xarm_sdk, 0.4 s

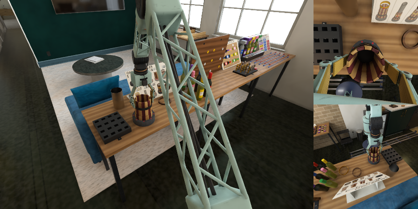R 850 -296 153, 0 0 -100, -13 -99 0, 132. Base. Camera 50 159 810, 65 -47 -59, -59 -81 0
arm.set_servo_cartesian([850.0, -296.4, 153.0, 179.9, 0.0, -7.3])
arm.set_gripper_position(637)
base.move(0.0, 0.0, 0.0)

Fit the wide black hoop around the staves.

arm.set_servo_cartesian([850.1, -296.4, 113.2, 179.8, -0.1, -7.3])
arm.set_gripper_position(590)
base.move(0.0, -0.1, 0.0)
